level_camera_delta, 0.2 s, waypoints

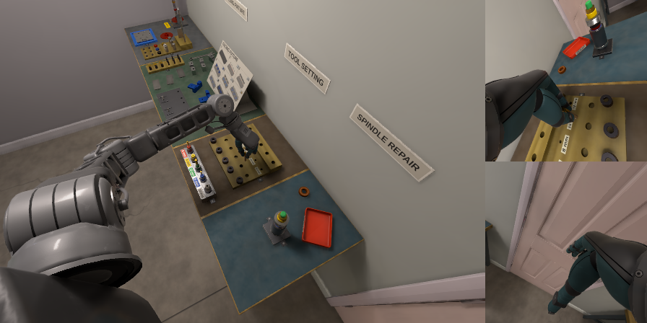R 345 298 -346, 0 100 0, 89 0 45, 96, tips 15 -12 123, 21 106 124, 4 106 125, -13 107 122. L 14 687 494, 0 100 1, -90 0 43, 0, tips 15 -34 125, 17 -52 126, 6 -44 69, -10 -41 61. Base. Head 63 56. Camera 783, 0 83 56, 100 0 0

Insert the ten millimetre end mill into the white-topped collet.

R500500500500500500500 L461480469499500500500t501493498i500503498m500500501r500500501 B500500500
